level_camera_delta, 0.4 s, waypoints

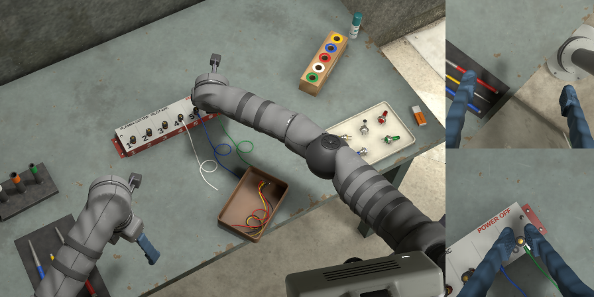R -39 1564 1013, -2 87 49, 100 0 5, 15. L -220 1435 544, 2 100 3, 87 0 -50, 124. Camera 1624, 0 88 48, 100 0 0

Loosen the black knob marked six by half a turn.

R498500499499440500485 L500500500500500500501
